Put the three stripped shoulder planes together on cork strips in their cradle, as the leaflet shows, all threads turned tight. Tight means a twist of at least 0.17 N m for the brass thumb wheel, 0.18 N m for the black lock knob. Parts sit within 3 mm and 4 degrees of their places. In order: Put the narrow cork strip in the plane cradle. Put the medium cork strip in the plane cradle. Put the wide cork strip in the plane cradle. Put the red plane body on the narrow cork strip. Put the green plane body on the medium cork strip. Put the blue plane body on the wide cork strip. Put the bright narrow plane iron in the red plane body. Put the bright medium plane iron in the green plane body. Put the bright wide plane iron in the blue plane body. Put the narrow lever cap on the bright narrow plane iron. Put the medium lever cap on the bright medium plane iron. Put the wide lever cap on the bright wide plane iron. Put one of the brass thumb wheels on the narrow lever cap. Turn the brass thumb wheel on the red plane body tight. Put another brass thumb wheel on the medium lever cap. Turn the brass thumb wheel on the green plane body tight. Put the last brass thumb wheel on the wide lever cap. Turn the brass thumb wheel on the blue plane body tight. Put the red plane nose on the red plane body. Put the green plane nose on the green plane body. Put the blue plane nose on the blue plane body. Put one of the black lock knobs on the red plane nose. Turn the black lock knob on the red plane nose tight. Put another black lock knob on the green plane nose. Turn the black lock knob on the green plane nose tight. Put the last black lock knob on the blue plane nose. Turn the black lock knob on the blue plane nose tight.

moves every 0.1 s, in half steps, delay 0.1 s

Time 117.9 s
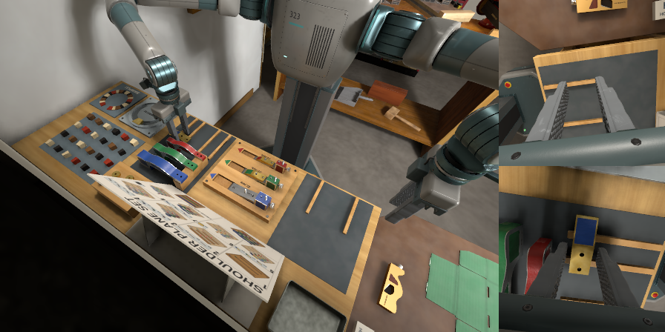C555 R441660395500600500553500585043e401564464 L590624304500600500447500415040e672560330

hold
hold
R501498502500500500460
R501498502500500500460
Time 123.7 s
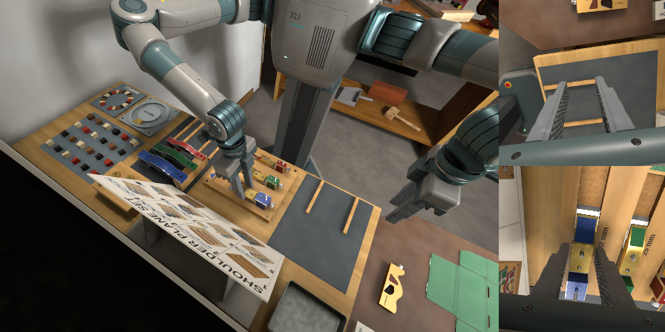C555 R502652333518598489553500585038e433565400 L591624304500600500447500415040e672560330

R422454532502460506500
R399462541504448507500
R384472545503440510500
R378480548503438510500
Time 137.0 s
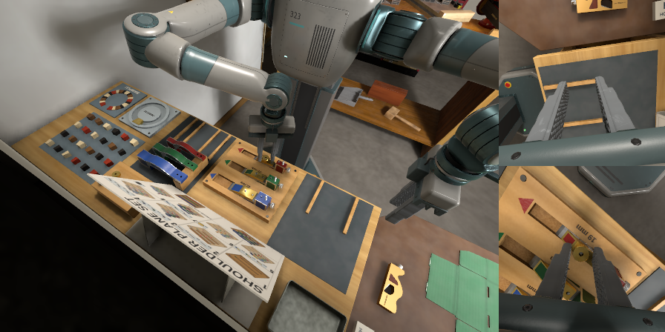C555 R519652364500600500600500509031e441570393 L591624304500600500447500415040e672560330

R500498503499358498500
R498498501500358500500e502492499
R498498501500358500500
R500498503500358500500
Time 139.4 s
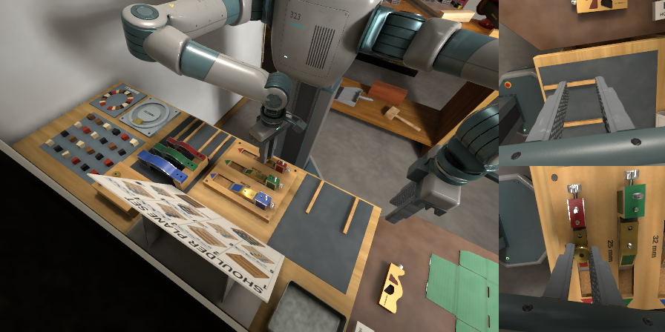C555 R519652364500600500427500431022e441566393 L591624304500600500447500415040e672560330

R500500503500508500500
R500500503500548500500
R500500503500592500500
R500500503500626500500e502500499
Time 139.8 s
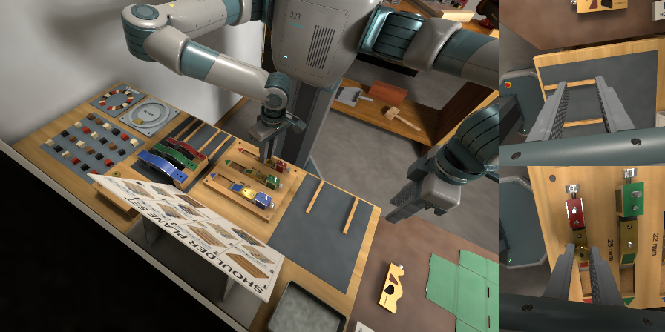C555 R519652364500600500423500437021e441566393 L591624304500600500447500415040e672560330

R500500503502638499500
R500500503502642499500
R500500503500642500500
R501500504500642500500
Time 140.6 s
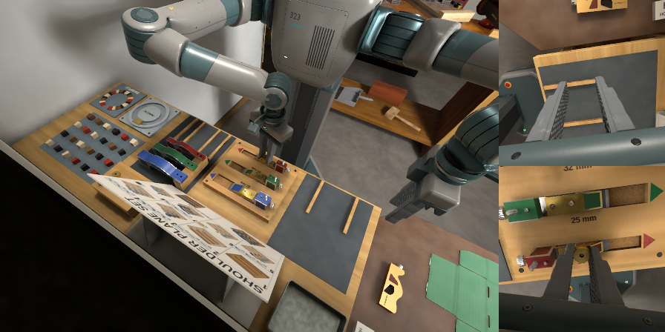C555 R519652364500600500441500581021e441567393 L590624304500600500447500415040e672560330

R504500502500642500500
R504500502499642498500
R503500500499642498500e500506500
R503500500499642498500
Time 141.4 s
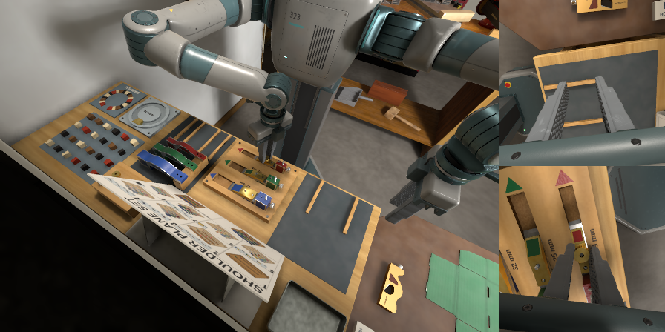C555 R519652365500600501587500549021e441569393 L591624304500600500447500415040e672560330

R502500499498642501500
R502498499498642501500
R502498499498642501500
R502500499498642501500
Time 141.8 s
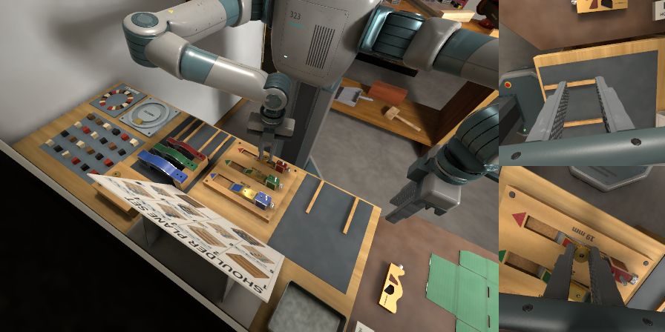C555 R519652365500600501595500467021e441570393 L591624304500600500447500415040e672560330

R500500500499642498500e497512503
R500500500500642500500
R500498500500634500500
R498498501500594500500
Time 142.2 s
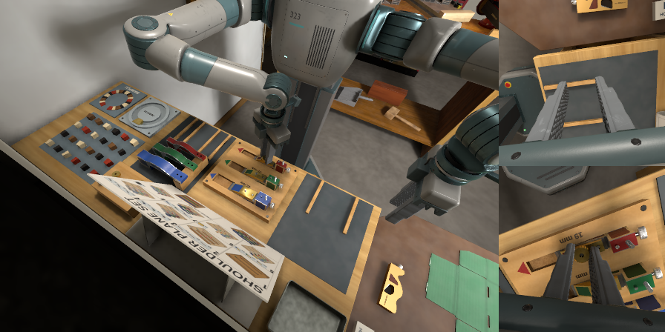C555 R519652364500600500538500408021e440572393 L591624304500600500447500415040e672560330

R498500501498550501500
hold
hold
hold
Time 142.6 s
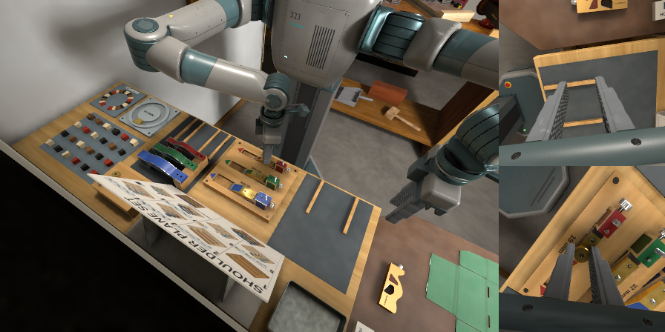C555 R519653364500600500497500400021e440573393 L591624304500600500447500415040e672560330

R498498501500500500510
hold
R500498503500492500500
R500498503500452500500
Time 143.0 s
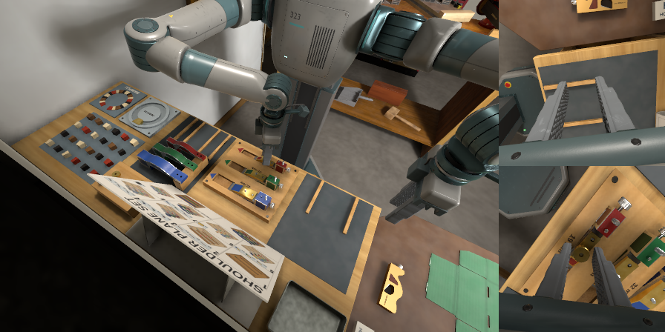C555 R519653364500600500497500400031e440573393 L591624304500600500447500415040e672560329

R501498504500408500500e503492497
R500498503500374500500
R500498503499362498500
R500500503499360498500e498494501
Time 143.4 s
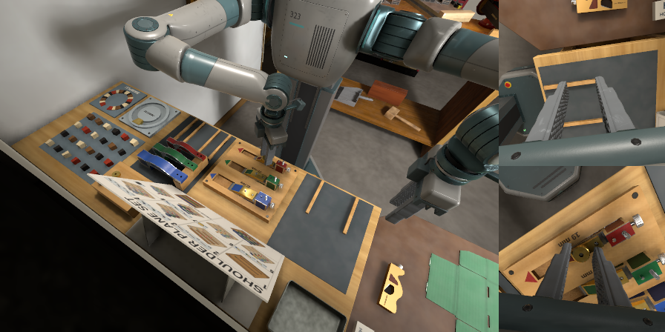C555 R519652364500600500539500408031e441572393 L591624304500600500447500415040e672560330

R500500503499358498500
R500498503498358501500
R500498503498358501500e503490497
R500498503500358500500
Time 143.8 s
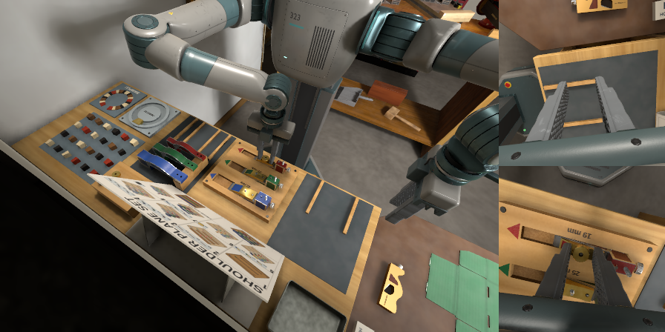C555 R519653364500600500595500468031e441571393 L591624304500600500447500415040e672560330

R500498503500358500500
R500498503500358500500
R500498503499358498500e498494501
R500498503499358498500
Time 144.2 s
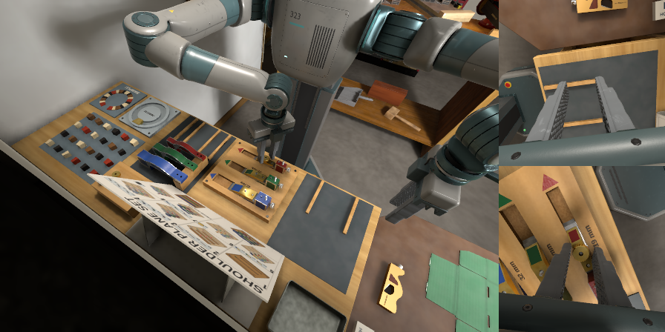C555 R519653364500600500587500550031e441569393 L591624304500600500447500415040e672560330

R498498501500358500500
R497498503500358500500
R500498503500358500500
R500498503500358500500e500494500
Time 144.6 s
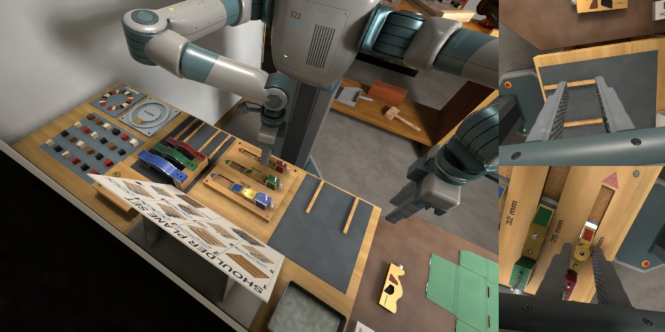C555 R519653364500600500520500598031e441568393 L591624304500600500447500415040e672560330

R500498503500358500500
R500498503500358500500
R500498503500358500500e502494499
R500500503500358500500
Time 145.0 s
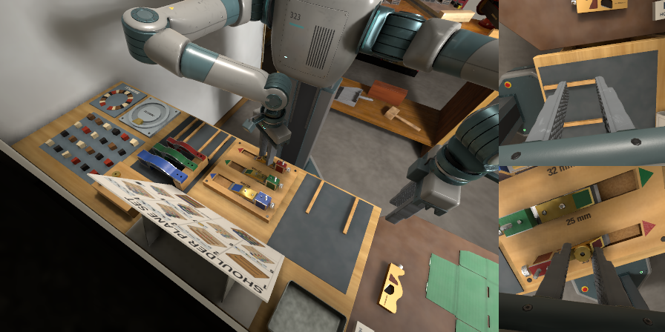C555 R519652364500600500440500580031e441567393 L591624304500600500447500415040e672560330

R500500503500358500500
R500500503500360500500
R500498503500360500500
R500498503500358500500e502494499
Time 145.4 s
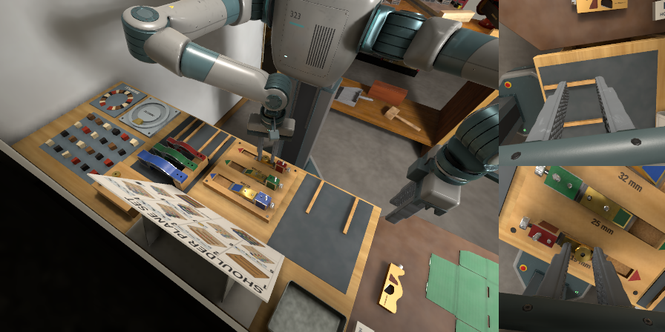C555 R519653364500600500400500508031e441567393 L591624304500600500447500415040e672560329

R500498503500366500500
R500498503500404500500
hold
hold
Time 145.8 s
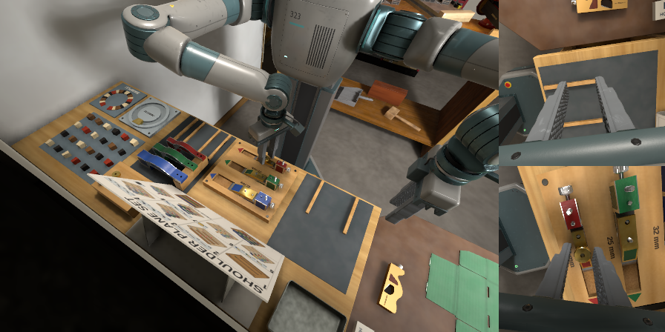C555 R519653364500600500423500437031e442566392 L591624304500600500447500415040e672560330

hold
hold
R500498503499500498469
hold
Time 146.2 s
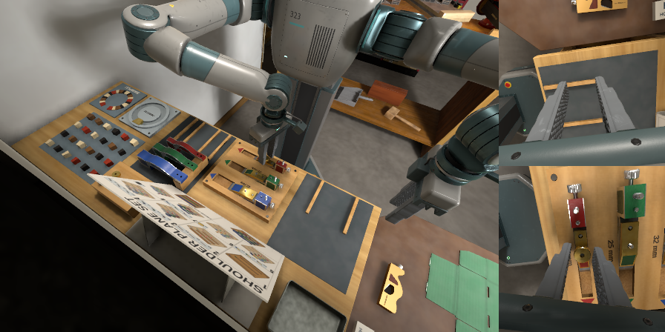C555 R519653364500600501427500431031e442566392 L591624304500600500447500415040e672560330

hold
hold
R500498503498508501500
R500498503498546501500
R500498503500592500500e500500500
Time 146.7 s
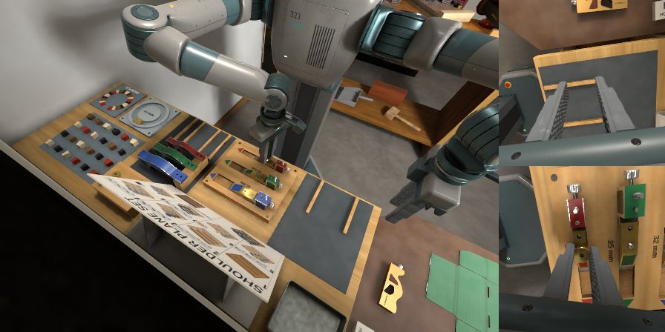C555 R519653364500600500427500432021e442566393 L591624304500600500447500415040e672560330

R498498504500626500500
R500498503500638500500
R500498503500640500500
R500498503502642499500
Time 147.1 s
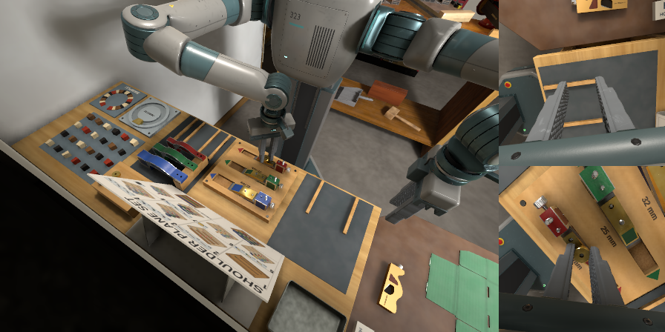C555 R519653364500600499401500488021e441566393 L591624304500600500447500415040e672560330

R500500503502642499500e500504500
R501500504502642499500
R503500503500642500500
R503498503500642500500
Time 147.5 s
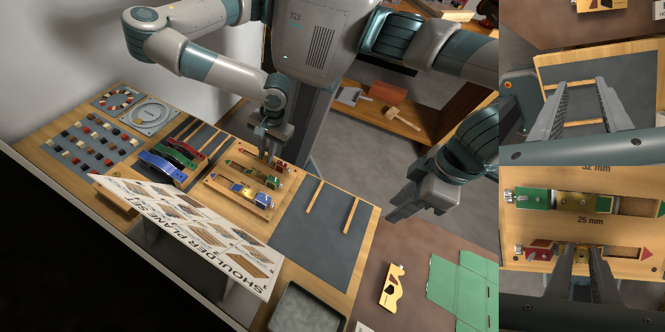C555 R519653364500600500425500566021e441567393 L590624304500600500447500415040e672560330

R503498503500642500500
R504498502500642500500
R504500502499642498500e502506499
R503500500499642498500
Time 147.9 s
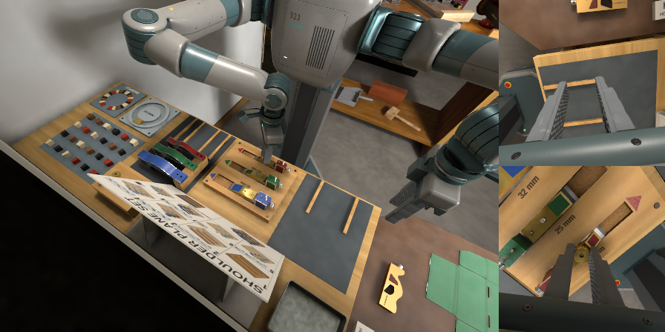C555 R519653364499600500500500600021e441568393 L590624304500600500447500415040e672560330

R503500500499642498500
R503498500499642498500
R503498500499642498500e498510501
R503498500499642498500
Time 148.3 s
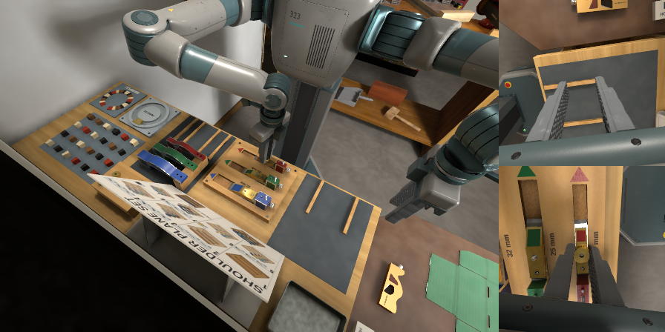C555 R519653365500600500575500566021e441569393 L590624304500600500447500415040e672560330

R503498500499642498500
R502498499500642500500e500510500
R502498499500642500500
R502498499498642501500
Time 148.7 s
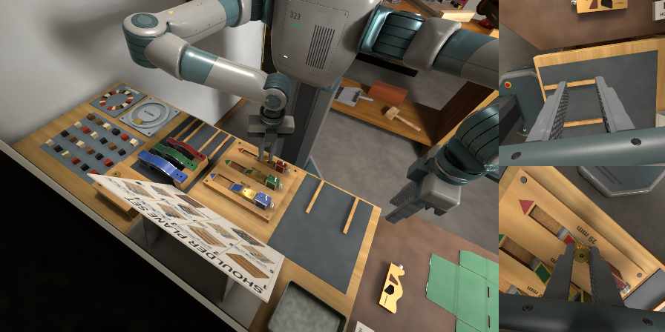C555 R519653365500600501599500488021e441571393 L591624304500600500447500415040e672560330

R502498499498642501500e502508499
R500498500498642501500
R500498500498642501500
R500498500498634501500e497508500
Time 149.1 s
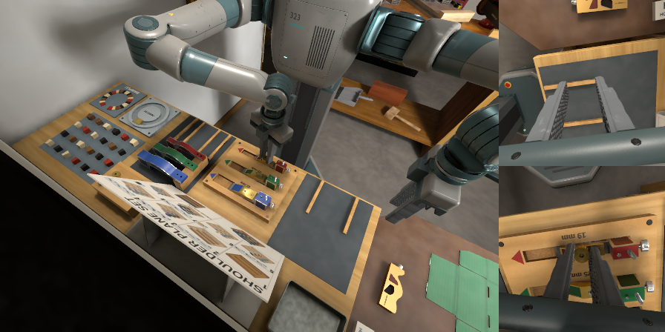C555 R519653365500600501557500418021e441572393 L591624304500600500447500415040e672560330

R498498501500596500500
hold
hold
hold
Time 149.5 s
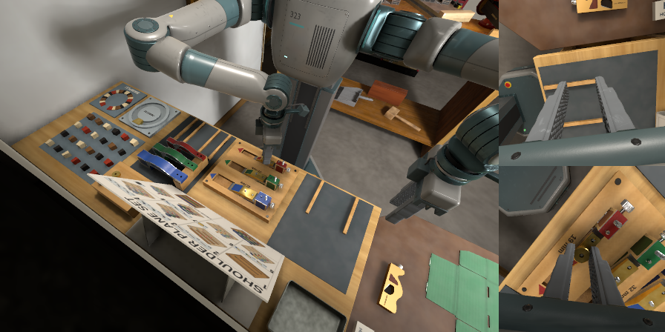C555 R519653364500600500499500400021e440573393 L591624304500600500447500415040e672560330

hold
R498498501498500501510
hold
hold
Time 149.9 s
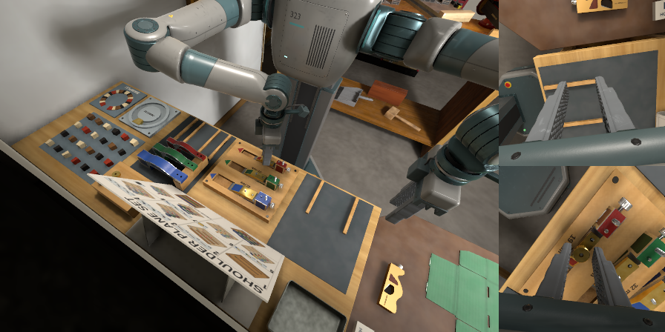C555 R519653364500600500497500400031e440573393 L591624304500600500447500415040e672560330

hold
R501498504500492500500
R500498503500454500500
R500498503500408500500
R500500503499374498500e498490501
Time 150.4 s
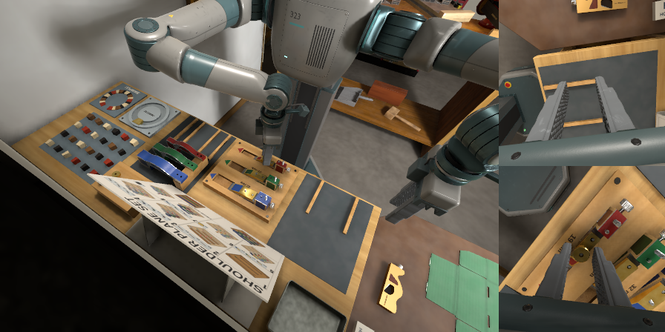C555 R519653364500600500505500400031e441573393 L591624304500600500447500415040e672560330

R500500503499362498500
R500498503500360500500
R498498504500358500500
R500498503500358500500
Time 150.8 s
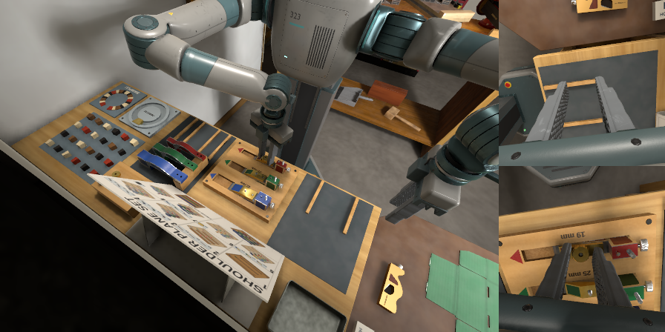C555 R519653364500600500573500432031e441571393 L591624304500600500447500415040e672560330

R500498503500358500500e502494499
R500498503499358498500
R500498503499358498500
R500498503499358498500e498492501
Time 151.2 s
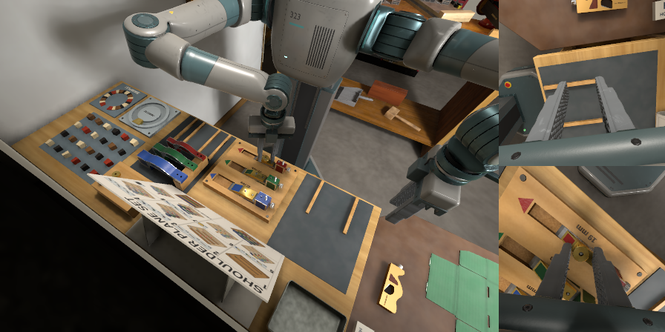C555 R519653364500600500600500509031e441570393 L591624304500600500447500415040e672560330

R500498503500358500500
R500498503500358500500
R500500503500358500500
R498498501500358500500e502494499
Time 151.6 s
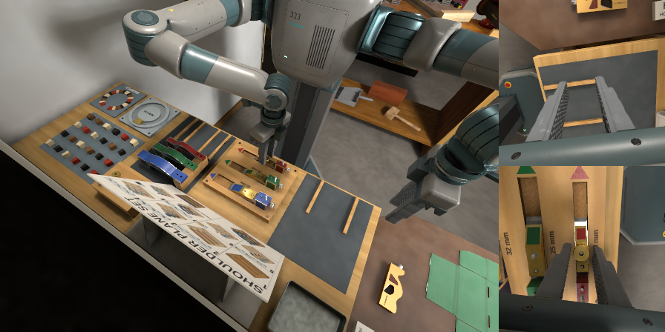C555 R519653364500600500559500581031e441569393 L591624304500600500447500415040e672560330

R498498501500358500500
R500498503499358498500
R500498503499358498500
R500498503499358498500e498494501
